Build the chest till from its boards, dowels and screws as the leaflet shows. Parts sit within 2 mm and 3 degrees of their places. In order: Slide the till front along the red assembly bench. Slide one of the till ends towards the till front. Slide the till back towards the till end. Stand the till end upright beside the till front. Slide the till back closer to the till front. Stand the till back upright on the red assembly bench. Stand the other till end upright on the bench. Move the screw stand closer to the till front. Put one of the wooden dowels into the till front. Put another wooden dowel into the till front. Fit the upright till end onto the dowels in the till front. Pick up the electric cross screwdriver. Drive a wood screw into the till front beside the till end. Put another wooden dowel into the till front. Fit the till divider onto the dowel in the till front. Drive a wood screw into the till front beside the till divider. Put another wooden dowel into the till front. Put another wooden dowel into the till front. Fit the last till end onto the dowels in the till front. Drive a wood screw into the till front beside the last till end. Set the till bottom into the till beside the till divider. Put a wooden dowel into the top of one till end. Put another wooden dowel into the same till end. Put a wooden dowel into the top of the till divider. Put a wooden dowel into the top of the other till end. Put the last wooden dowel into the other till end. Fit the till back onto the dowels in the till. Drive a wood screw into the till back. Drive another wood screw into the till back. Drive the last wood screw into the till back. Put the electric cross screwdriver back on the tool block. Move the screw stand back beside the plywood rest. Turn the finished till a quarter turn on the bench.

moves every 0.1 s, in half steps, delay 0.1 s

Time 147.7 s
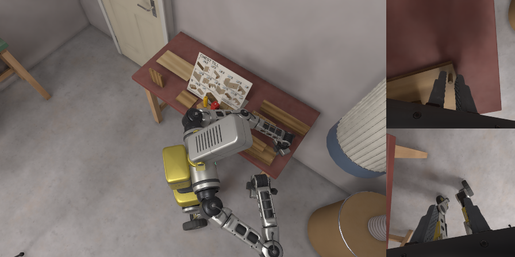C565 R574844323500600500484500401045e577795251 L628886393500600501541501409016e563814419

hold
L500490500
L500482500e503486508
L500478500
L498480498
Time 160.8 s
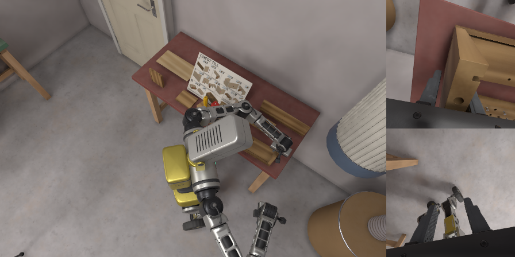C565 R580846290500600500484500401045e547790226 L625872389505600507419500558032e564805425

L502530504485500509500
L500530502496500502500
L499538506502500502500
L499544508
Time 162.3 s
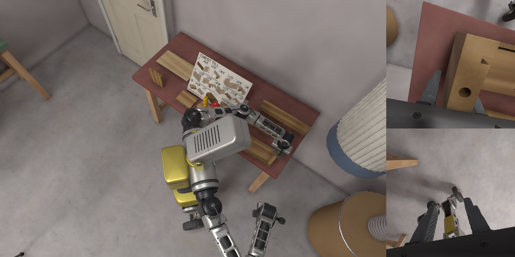C565 R579846290500600500484500401045e547790226 L626875388502600498419503558032e564808424

L497548510
L497536510e500504496
L499514510
L499486510
L499448508
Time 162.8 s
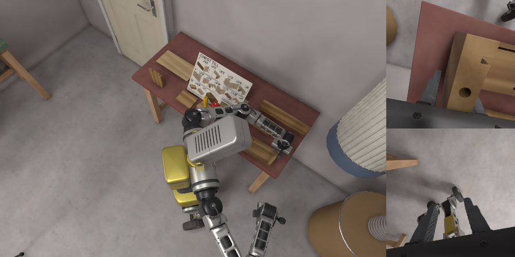C565 R580846290500600500484500401045e547790225 L625875389500600500419500558032e564806425

L496412500
L490402503502496500500
L481406512500492500500
L453420530500482500500e476458566
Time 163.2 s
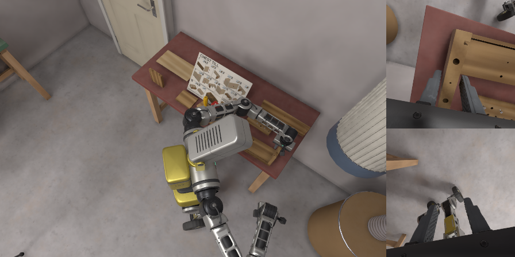C565 R580846290500600500484500401045e547790226 L624859390501600500418500557032e564799429

L424432545500472500500e458464589
L403440553500468502500e443480593
L396442557500464502500e433482590
L392448558500462502500
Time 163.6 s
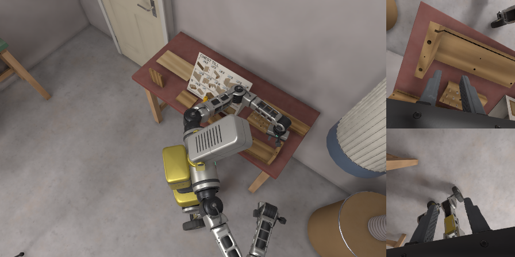C565 R580846290500600500484500401045e547790226 L606841400501600500407501538032e552791452

L392450560500464502500
L392448560500464502500
L392448560500462502500
L394448561500462502500
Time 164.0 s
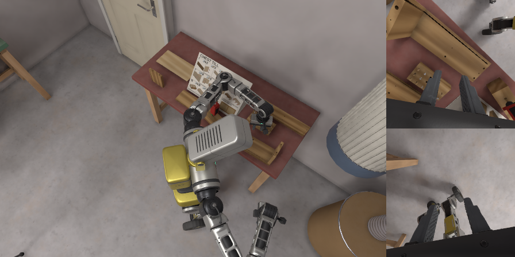C565 R580846290500600500484500401045e547790226 L582829413502600500401502510032e532787468

L394448559500464502500
L394448557500464504500
L401450551500466502500
L424462539500474502500
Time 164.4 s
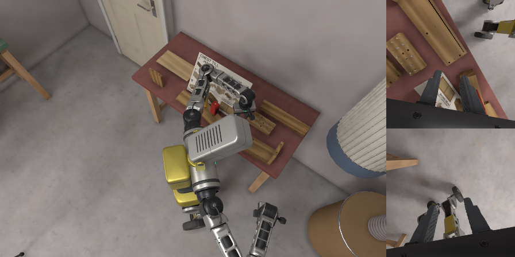C565 R580846290500600500484500401045e547790226 L559817426501600500402501482032e508784476

L449476525500482502500
L475490512500490502500
L494498503
hold
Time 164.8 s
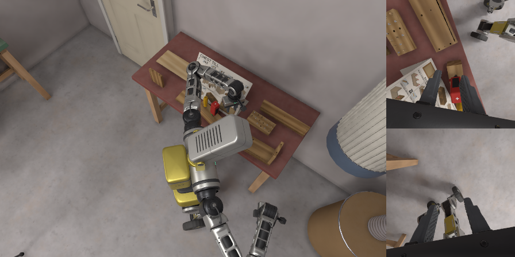C565 R580846290500600500484500401045e547790226 L549813431501600500404501471032e500783477

hold
B500500501
B502500509
B505500523
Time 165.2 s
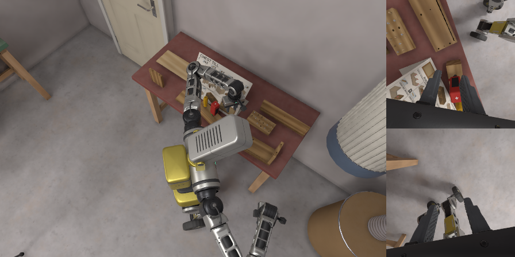C565 R580846290500600500485500401045e549790226 L549813431501600500404501471032e499783477

L500502502 B508500539
R502500502 B511501553
R502500502 L498500502 B514501562
B515501566
